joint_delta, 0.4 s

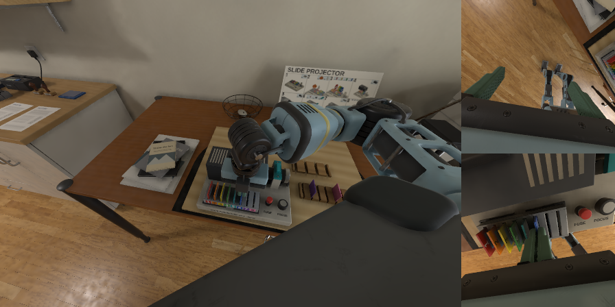R joints 105 44 -86 130 -98 92 -60, 375 -158 104, 2 0 -100, -58 -82 -1, 2. L joints 150 58 -86 107 -60 115 -123, 397 304 401, 0 0 -100, 0 -100 0, 110. Torso joints 419. Base. Head -24 47. Camera 180 -32 520, 62 -28 -73, -41 -91 0

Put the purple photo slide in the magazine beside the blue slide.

R500498498499500503501510 L500500500500500500500500 B500500500
